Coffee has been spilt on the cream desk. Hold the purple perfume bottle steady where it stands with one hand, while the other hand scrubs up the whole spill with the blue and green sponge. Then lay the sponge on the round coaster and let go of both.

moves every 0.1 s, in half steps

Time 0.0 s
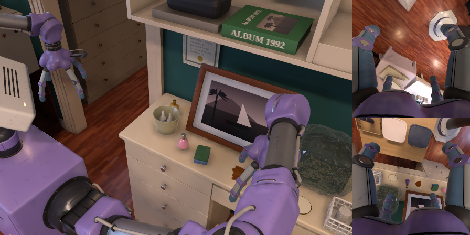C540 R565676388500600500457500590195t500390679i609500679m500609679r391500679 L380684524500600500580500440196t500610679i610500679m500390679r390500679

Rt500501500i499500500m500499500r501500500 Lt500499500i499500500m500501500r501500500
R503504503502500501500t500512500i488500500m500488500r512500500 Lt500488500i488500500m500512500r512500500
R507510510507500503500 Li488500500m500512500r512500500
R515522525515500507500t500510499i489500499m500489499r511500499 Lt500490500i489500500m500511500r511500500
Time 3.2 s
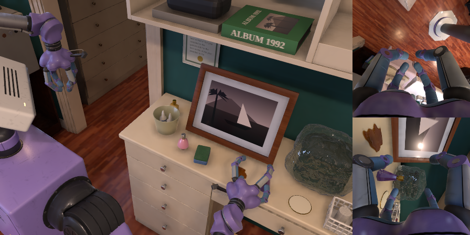C540 R580737447555510583557423471130t500425679i575500679m500575679r425500679 L380684524500600500580500440035t500530678i524500677m500476677r476500677

R482504538496522527500 Lt500494498i493500497m500507497r507500497
R482504540494520528500
R483504543490516526500 Lt500502502i507500503m500493503r493500503
R481502546486512525500
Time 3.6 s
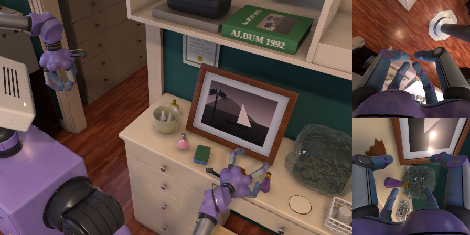C540 R577738456562525574567433467130t500425679i575500679m500575679r425500679 L380684524500600500580500440030t500527677i522500676m500478676r478500676

R481500546484508526500
R481500546482506525500
R480502548478502523500
R477502549477500522500
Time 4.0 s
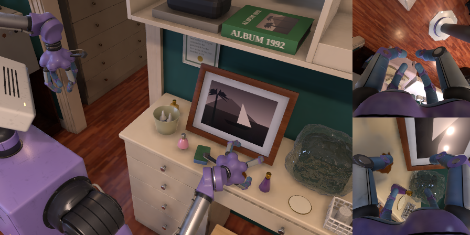C540 R572739466559545567576441473130t500425679i575500679m500575679r425500679 L380684524500600500580500440039t500530679i529500679m500471679r471500679

R476498548475498521500
R474498547475496521500
R473498549473494521500
R469496547471490520500
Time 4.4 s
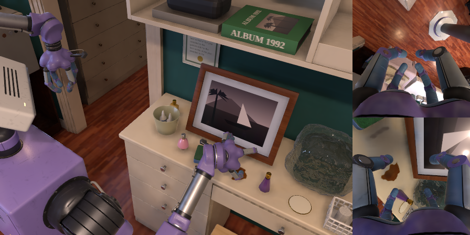C540 R566739476548565559585449486130t500425679i575500679m500575679r425500679 L380684524500600500580500440040t500530679i529500679m500471679r471500679

R465494548469488519500
R463496547467486520500
R460494548467484520500
R457494546465482519500
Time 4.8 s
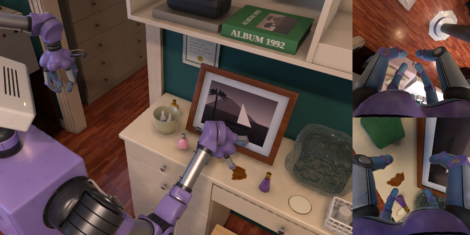C540 R557739485532583546592460506130t500425679i575500679m500575679r425500679 L380684524500600500580500440040t500530679i529500679m500471679r471500679

R450494545463480518500
R448496546464478516500
R445498543464476516500
R441500541464474516500
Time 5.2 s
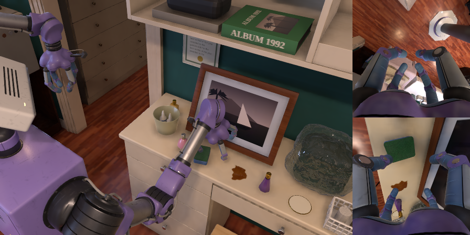C540 R545739494516595527592476531130t500425679i575500679m500575679r425500679 L380684524500600500580500440040t500530679i529500679m500471679r471500679

R444506536466476515500
R449518529470478513500
R463524518478484510500
R474520512488490508500
